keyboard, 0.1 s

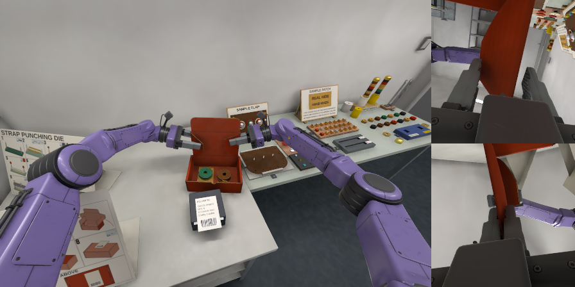R 70 459 521, -97 26 -2, 2 0 -100, 9. L -74 458 520, 96 26 2, -2 0 100, 56. Base. Head -2 42. Camera 632, 0 67 74, 100 0 0

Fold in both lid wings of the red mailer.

R> x8 L> s2 x40
